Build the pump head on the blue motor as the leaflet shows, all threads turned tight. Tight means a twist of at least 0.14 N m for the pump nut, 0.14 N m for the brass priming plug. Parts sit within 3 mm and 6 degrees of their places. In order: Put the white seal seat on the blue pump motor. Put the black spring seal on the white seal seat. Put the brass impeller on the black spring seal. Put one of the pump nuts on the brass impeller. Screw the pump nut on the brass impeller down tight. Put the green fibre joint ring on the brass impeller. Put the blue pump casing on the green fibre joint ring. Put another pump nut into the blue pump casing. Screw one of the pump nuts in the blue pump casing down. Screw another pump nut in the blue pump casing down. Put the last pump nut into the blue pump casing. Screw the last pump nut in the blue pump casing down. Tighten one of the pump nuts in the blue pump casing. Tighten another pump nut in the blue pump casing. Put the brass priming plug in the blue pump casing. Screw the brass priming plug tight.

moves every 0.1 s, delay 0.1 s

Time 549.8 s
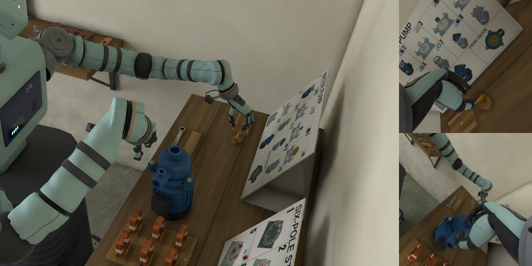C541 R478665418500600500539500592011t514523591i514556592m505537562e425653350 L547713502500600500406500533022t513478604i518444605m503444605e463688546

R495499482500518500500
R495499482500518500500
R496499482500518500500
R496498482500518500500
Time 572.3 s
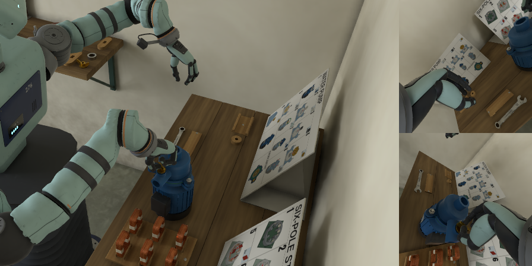C541 R488678418499600500595501532000t514532590i516546591m506537558e426649351 L498665495500600500407500536016t513475605i518447605m503446605e453648570

R497499498500552499500
R497499498499552499500
R497499498499552500500m500500498 L498498499
R497498499500552500500
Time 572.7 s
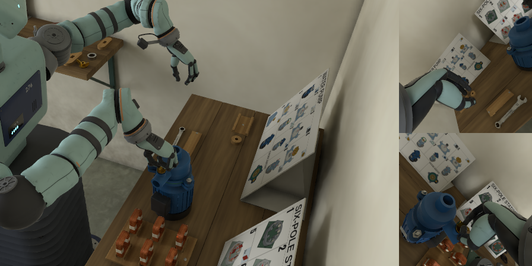C541 R488679418500600500589500454000t515531590i516546591m506537556e432632365 L498665495500600500407500536016t513475605i518447605m503446605e453648570

R497499499499551500500
R496499499499551500500m500501498e505456560
R495500500499552501500e495449577
R497498499499540500500e492463569
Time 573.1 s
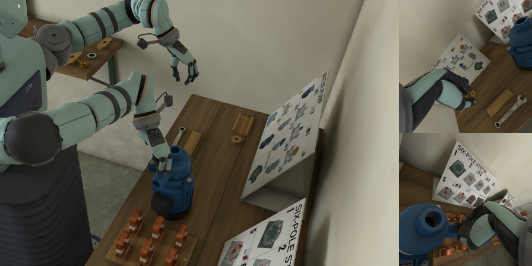C541 R487679418499600500530500405000t515531589i516546591m506537553e432611391 L498665495500600500407500536016t513475605i518447605m503446605e454649569

R499496499499519498500 L498498499500500500500
hold
Rt501507497i502492495 L498498497
hold
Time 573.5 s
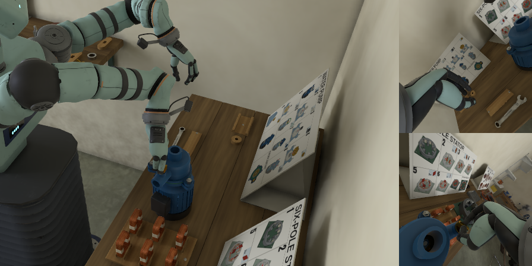C541 R487679418500600499503499400000t515531590i516545592m506538553e431607400 L498665495500600500407500536016t513475605i518447605m503446605e454648569

Rt500504498i500496498
Rt500501500i499501500
Rt500499499i499502500
R498498499501500500500t500499500i499503500
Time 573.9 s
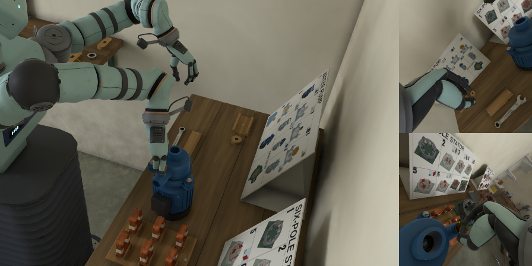C541 R487679418500600499504499400000t515530591i516546592m506538553e431607400 L498665495500600500407500536016t513475605i518447605m503446605e454649569

Rt500498499i499503500
Rt500497500i499503500
Rt500495500i499506500m500499504
Rm500500505
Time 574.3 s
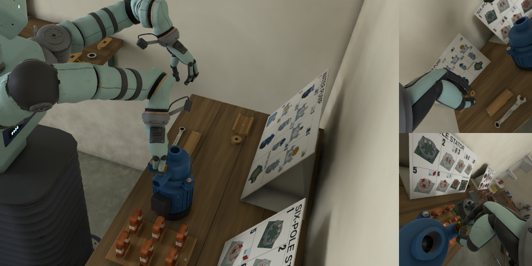C541 R487678418500600500504500400004t515527590i515549592m506538553e431607399 L497665495500600500407500536016t513475605i518447605m503446605e454649569

Rt500499500m500500506
Rm500500505
R498495499m500499504
R498488499m499499503
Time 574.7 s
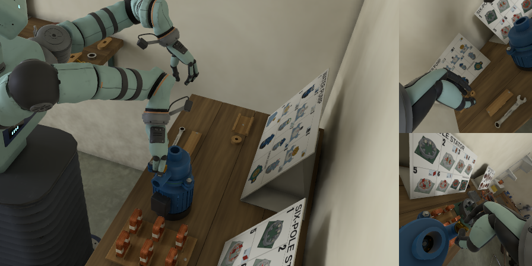C541 R487678418500600500504500400008t515525590i515554592m506537560e431607399 L498665495500600500407500536016t513475605i518447605m503446605e454649569

R499488499500489500500
R499494498500470500500
R499498498500457500500
R500498498500453500500
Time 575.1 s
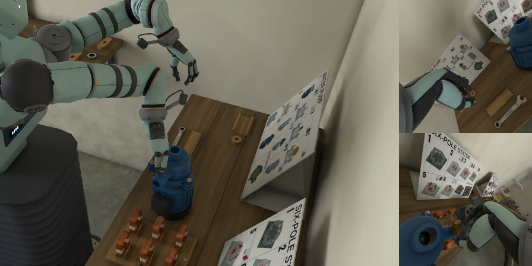C541 R487675418499600499534500406007t515525590i515554592m505536562e428606389 L498665495500600500407500536016t513475605i518447605m503446605e454649569

R500498499501453500500
R500499499501453500500
R500499499501453500500
R499499500501453500500
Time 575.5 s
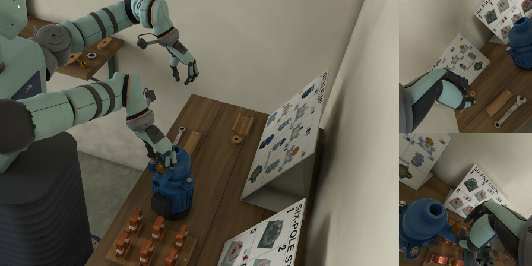C541 R488675418499600499588500452007t515525590i515554592m505536562e424615367 L498665495500600500407500536016t513475605i518447605m503446605e454649570

R499500500501452500500
R499500499501453500500
R500499499501453500500
R500499500501452500500
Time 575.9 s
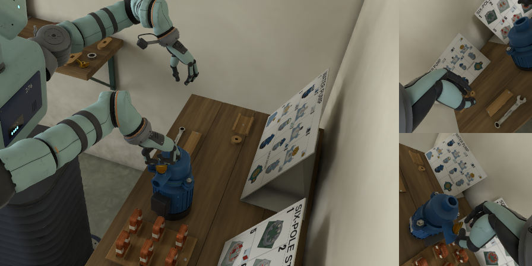C541 R488675418500600499597500523007t515525590i515554592m505536562e420629352 L497665495500600500407500536016t513475605i518447605m503446605e454649570

R500499501502452501500
R499499501502453501500
R499500502501453501500
R499500502501453501500
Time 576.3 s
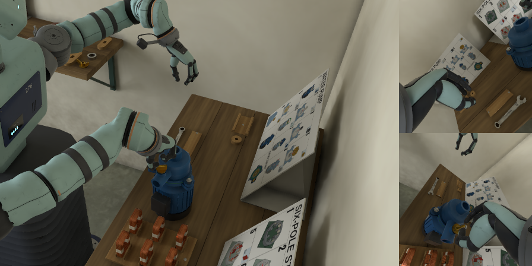C541 R488675418501600499557501582007t515525590i515554592m505536562e423641351 L497665495500600500407500536016t513475605i518447605m503446605e454649569

R498499502501452501500
R498499502501452501500
R498503502501463501500
R498509501500483500500
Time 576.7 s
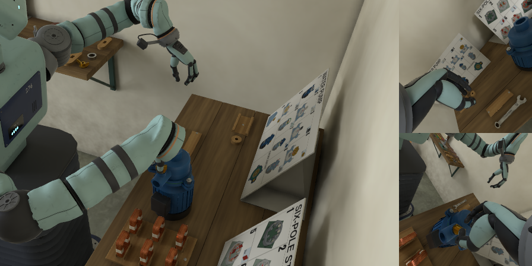C541 R488675419500600501490500599007t515525590i515554592m505536562e433647360 L498665495500600500407500536016t513475605i518447605m503446605e454649569

R498509500
R497504500
R498500500500500501500
hold
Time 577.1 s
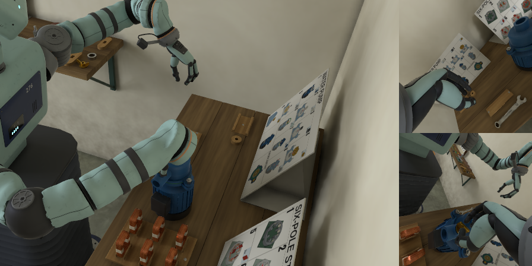C541 R488678419500600500482500598007t515525590i515554592m505536562e434649361 L497665495500600500407500536016t513475605i518447605m503446605e453648570

R499499500500500500500
Rt500504500i501494499
hold
Ri501495500
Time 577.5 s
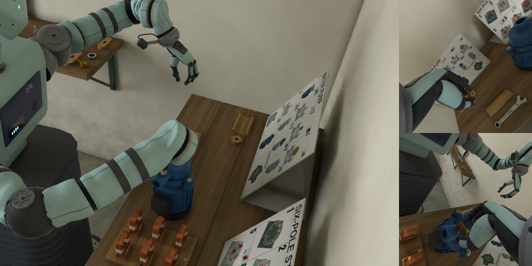C541 R488679419500600500481500598005t515527590i515551592m505536562e434649361 L498665495500600500407500536016t513475605i518447605m503446605e453649570

Ri500495500
Rt500501500i500495500
Rt500502500i500495500
Rt500503500i500498500
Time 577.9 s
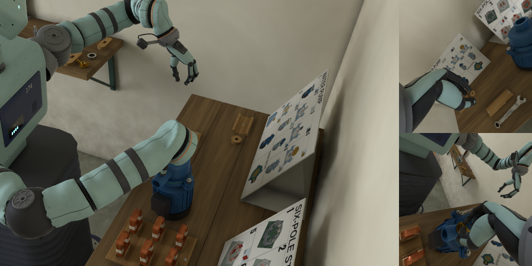C541 R488678419500600500481500598000t515529590i516546592m505536562e434649361 L498665495500600500407500536016t513475605i518447605m503446605e453649570

Rt500501499i500498498
Rt501504498i501496497m500501499
Rt501506496i502493495m501500497
R499498499500511500500
R499498499500530500500t501507497i501492496m500500497e484494481
R498498498500543500500m500500497
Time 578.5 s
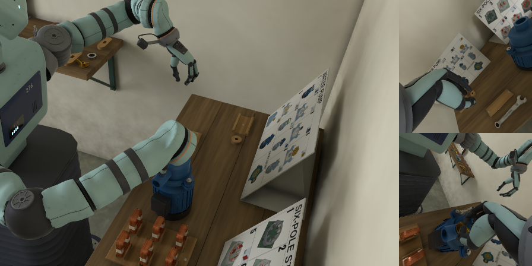C541 R488679419500600500495500600000t515530590i518545591m506536559e430648357 L498665495500600500407500536016t513475605i518447605m503446605e454649570

R498498498500547499500
R499499498500548499500m500500497
R499499497500548500500
R499499497500548500500
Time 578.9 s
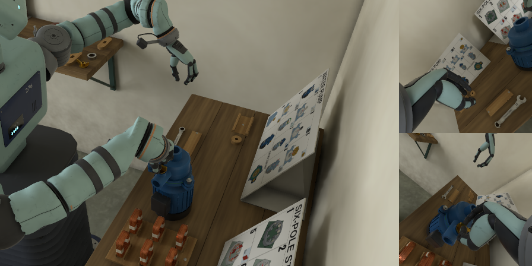C541 R488678419500600499562501579000t514531590i516545592m505536556e422639350 L497665495500600500407500536016t513475605i518447605m503446605e454649570

R498499497500548499500m500501498
R498499496500548499500
R497499496500548499500
R497499497500548499500
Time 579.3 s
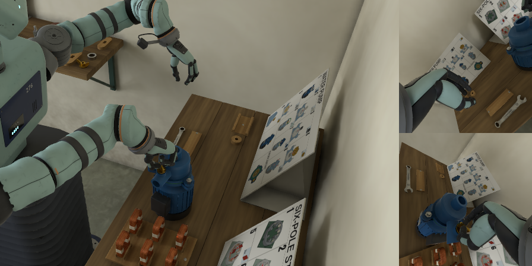C541 R489679419499600500598501518000t515531590i516545592m505537553e422626355 L498665496500600500407500536016t513475605i518447605m503446605e454649569

R497499497500548499500
R496499497500548500500
R496499497499548500500
R496499498499548500500
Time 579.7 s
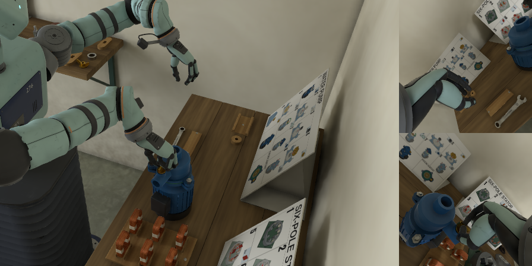C541 R488679418499600501585501447000t516531590i516545592m505537553e427614372 L498665495500600500407500536016t513475605i518447605m503446605e454649569

R496498498499548500500
R496498498499548500500
R496499499499548500500
R496498499499537500500
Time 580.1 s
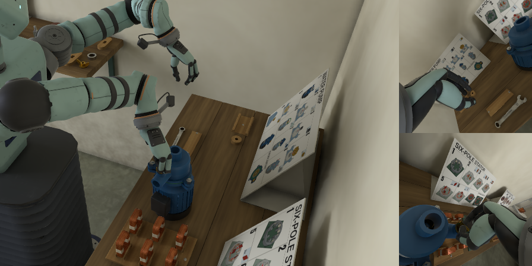C541 R488679418499600500527501404000t516530590i516545592m505537553e430608395 L498665495500600500407500536016t513475605i518447605m503446605e454648569

R497498499499516499500
hold
R497498499500500500500
hold
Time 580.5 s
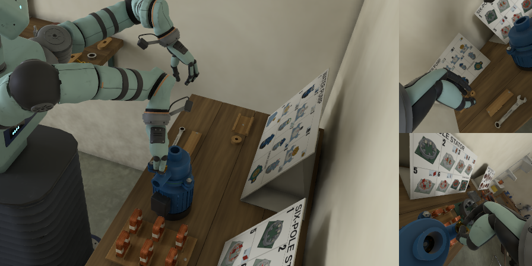C541 R488679418500600500504500400000t516530590i516545592m505537553e431608399 L498665495500600500407500536016t513475605i518447605m503446605e454648569

hold
R498498499
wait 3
R498499499500500500500
hold
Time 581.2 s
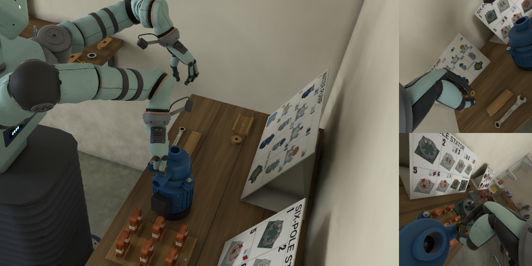C541 R488679418500600499503499400000t516530590i516545592m505537553e431608400 L498665495500600500407500536016t513475605i518447605m503446605e454649569

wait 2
Rt499505498i501495497
Rt500501499i500498499
Rt500499500i500501500
Rt500498500i500502500
Rt500498500i500503500
Rt500498500i500503500
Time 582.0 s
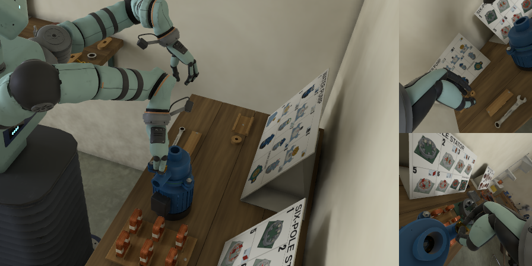C541 R487679418499600499503499400002t516528590i516546592m505537553e431608400 L497665495500600500407500536016t513475605i518447605m503446605e454649569

R499498499t500495501i499507500m500500502
Rt499496500m500500505
Rt499498500m500499506
Rt499501500m500499506
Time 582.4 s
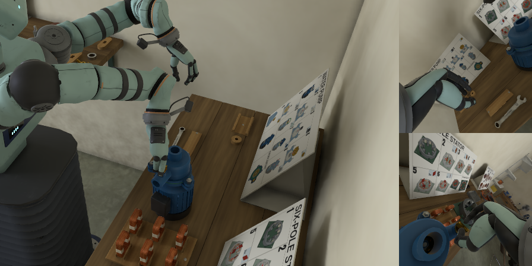C541 R488679418499600499503499400008t515524591i515553592m505537557e431608400 L498665495500600500407500536016t513475605i518447605m503446605e454649569

R498497499m500500504
R498491499m500500503
R498487499500495500500
R498491499500477500500
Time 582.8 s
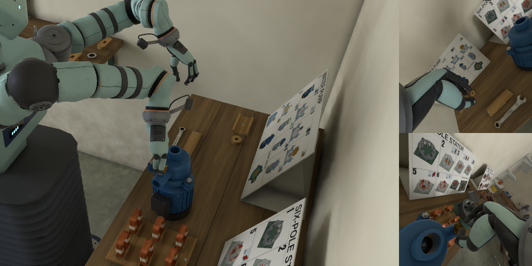C541 R487676418499600499506499400007t515525591i515554592m505536562e430606399 L498665495500600500407500536016t513475605i518447605m503446605e454649569

R499496499501461500500
R499498498501454500500
R500499498501452500500
R500499499501453500500
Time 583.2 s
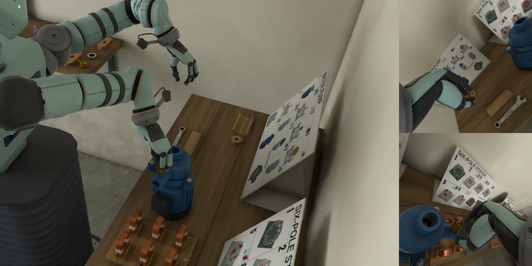C541 R488675418499600500567500426007t515525591i515554592m505536562e427609380 L497665495500600500407500536016t513475605i518447605m503446605e454649569

R500499500501453499500
R500499500501453499500
R499499500501453500500
R499499499501453500500
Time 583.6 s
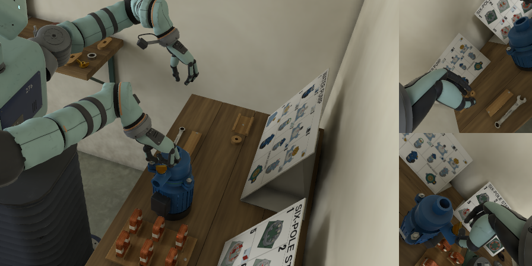C541 R488675418500600499599500489007t515525591i515554592m505536562e422621359 L498665495500600500407500536016t513475605i518447605m503446605e454649570

R500499499501452500500
R499500500501452500500
R499500501501453500500
R500499501501453501500
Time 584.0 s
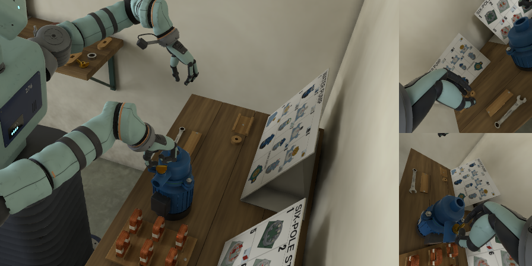C541 R488675418501600499582500558007t515525591i515554592m505536562e420634350 L497665495500600500407500536016t513475605i518447605m503446605e454649569

R500499501501452501500
R499500502501452501500
R498500502501453501500
R498499502501453501500
